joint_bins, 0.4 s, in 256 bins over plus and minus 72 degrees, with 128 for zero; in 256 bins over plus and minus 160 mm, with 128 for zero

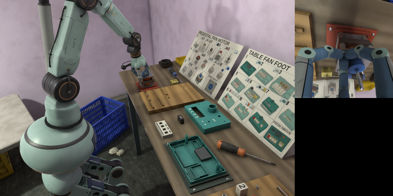R joints -30 13 118 -4 28 -37, 374 244 81, 15 15 -98, 32 93 19, 4, tips 0 -10 132, 9 5 133, -9 5 133. Torso joints 190. Base. Camera 107 -934 633, 20 84 -50, 95 -29 -9

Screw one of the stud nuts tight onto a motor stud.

128 128 128 128 128 159 1 128 128 128 129 128 128 127 128 128 128 128 128 128
